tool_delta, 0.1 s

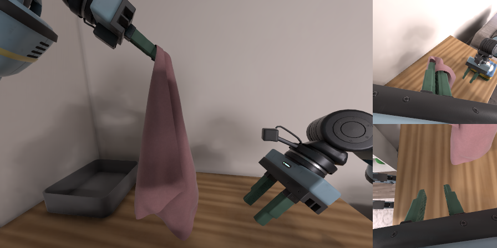R 145 224 218, -62 79 1, -1 -2 100, 34. L -67 -94 317, 71 51 47, 46 16 -87, 3. Base. Head 8 12. Camera 1209, 0 21 98, 100 0 0

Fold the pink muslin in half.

R512516504505513499500 L500500500500500500497 B500500500
